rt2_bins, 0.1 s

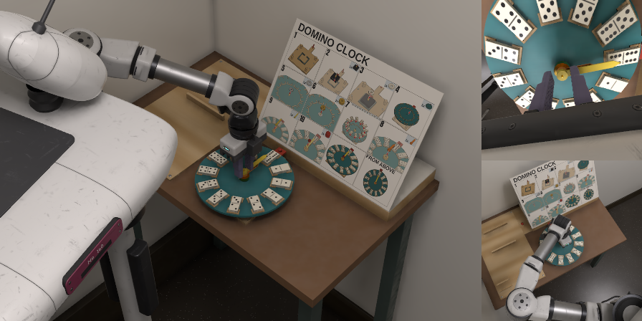R 649 -87 64, 0 1 -100, 97 -26 0, 26. Base. Camera -527 -735 1422, 62 35 -70, 47 -88 -2

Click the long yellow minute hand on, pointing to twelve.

0 128 128 132 128 128 128 195 128 128 128
